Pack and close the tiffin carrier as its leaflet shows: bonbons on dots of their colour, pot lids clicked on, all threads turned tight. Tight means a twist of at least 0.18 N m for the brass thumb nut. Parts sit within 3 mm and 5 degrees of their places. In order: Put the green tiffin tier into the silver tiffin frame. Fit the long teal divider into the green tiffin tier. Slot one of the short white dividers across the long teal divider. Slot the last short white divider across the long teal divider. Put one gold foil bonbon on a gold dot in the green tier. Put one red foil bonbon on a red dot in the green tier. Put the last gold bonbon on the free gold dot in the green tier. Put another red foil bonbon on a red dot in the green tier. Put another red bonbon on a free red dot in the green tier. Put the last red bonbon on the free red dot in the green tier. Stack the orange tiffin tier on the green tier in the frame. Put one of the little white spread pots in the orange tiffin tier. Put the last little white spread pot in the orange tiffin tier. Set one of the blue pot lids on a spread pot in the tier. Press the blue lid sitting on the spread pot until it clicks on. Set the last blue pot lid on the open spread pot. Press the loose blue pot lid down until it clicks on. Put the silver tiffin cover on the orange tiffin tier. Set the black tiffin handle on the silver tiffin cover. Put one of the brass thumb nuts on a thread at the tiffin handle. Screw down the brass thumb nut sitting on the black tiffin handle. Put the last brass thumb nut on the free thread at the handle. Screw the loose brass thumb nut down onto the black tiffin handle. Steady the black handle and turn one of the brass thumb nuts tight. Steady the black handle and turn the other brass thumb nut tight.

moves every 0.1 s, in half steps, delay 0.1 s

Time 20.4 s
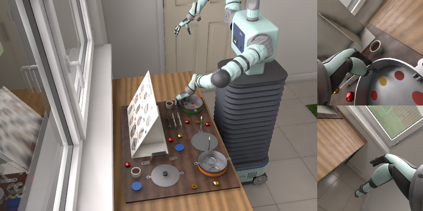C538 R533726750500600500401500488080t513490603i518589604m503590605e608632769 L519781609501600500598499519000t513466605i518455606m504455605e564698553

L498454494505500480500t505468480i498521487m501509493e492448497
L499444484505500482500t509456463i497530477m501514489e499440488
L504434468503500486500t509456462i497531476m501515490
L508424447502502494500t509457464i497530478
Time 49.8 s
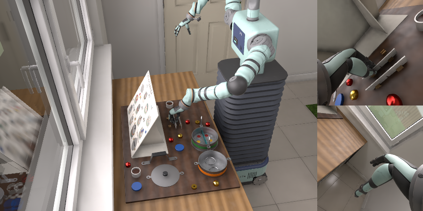C538 R533726750500600500401500488080t513490603i518589604m503590605e608632769 L507780575500600500599500512000t512469605i520458606m505457606e580698537

L498456524e488474503
L494454551m500502499e475480514
L491452575e464486525
L491450589
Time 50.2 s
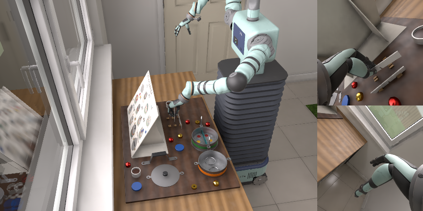C538 R533726750500600500401500488080t513490603i518589604m503590605e608632769 L507771581500600500599500512000t512469604i520459605m505456605e578693537

L489450593
L489450595
L489452597
L487456597e446488562
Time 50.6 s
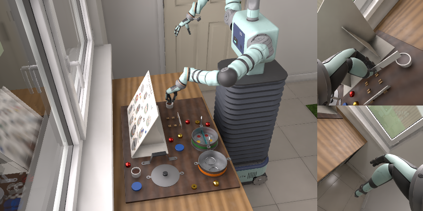C538 R533726750500600500401500488080t513490603i518589604m503590605e608632769 L504760601500600500599500512000t512469604i520459605m505456605e568691546

L487460597e447486570
L489464599e451490574
L489468599e457494575
L490476587e465496571
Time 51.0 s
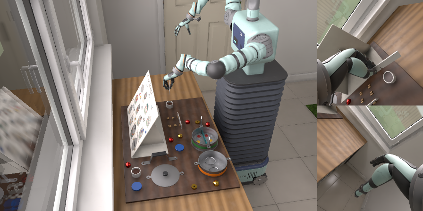C538 R533726750500600500401500488080t513490603i518589604m503590605e608632769 L501752623500600500599500512000t512469604i520459605m505456605e557688561

L489480567502502502500
L482472529502510502500
L473456490500518500500
L469442456500526500500
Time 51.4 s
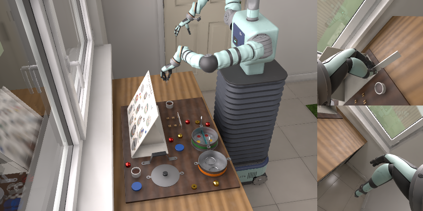C538 R533726751500600500401500488080t513490603i518589604m503590605e608632769 L498747638500600500600500509000t512469604i520459605m505456605e552687572

L467436432502532500500
L476444414502536500500
L489456403500536502500
L504470397500536502500
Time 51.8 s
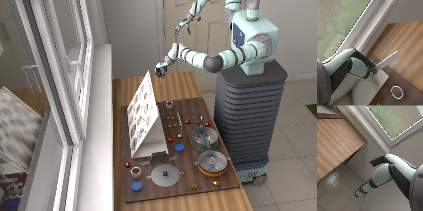C538 R533726750500600500401500488080t513490603i518589604m503590605e608632769 L491735625501600500599500486000t512469604i520459605m505456605e557681560

L514482395500536500500
L520492392500534500500
L526500394500534500500
L533506397498536500500
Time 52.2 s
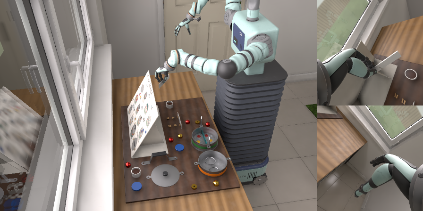C538 R533726750500600500401500488080t513490603i518589604m503590605e608632769 L493731599500600501591501458000t512469604i520459605m505456605e573681540

L537512399498536500500
L541518403500536500500
L545522404500536500500
L549526408498536500500
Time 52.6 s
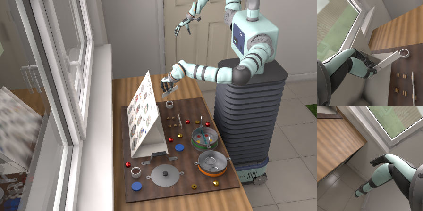C538 R533726750500600500401500488080t513490603i518589604m503590605e608632769 L500734580500600501578501438000t512469604i520459605m505456605e583683533

L552528412498536498500
L554532416500536498500
L558538419500536500500
L563544425498536500500e531514490
